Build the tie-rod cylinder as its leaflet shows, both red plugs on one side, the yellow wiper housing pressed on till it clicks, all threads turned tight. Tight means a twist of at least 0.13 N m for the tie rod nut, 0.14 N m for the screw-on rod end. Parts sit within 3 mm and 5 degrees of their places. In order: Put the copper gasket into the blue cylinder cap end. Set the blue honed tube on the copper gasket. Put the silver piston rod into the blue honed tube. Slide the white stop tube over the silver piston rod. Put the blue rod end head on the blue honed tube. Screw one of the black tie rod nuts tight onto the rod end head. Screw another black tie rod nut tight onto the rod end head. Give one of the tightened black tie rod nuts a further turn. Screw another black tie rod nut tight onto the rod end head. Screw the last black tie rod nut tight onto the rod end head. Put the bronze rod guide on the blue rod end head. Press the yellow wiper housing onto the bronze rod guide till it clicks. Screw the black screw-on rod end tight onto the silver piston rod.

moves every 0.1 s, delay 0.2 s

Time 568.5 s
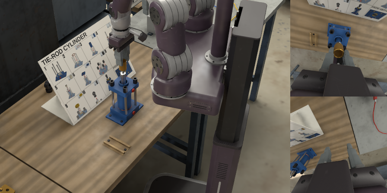C543 R508765675500600500573500569046e526647648 L480770587500600500558500582028e501652556

L501506498
L501505498
hold
L501500499
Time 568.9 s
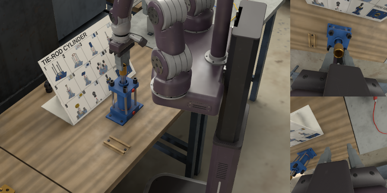C543 R508765675500600500573500569046e526647648 L480774587500600500558500582028e499656558

hold
hold
L501510499
L501520499
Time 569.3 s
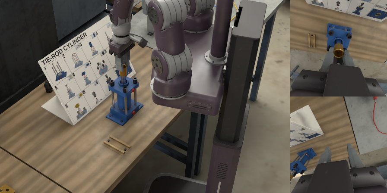C543 R508765675500600500573500569046e526647648 L481775587500600500558500582028e499656559

L500521499
L500517499
L501513499
L501512498
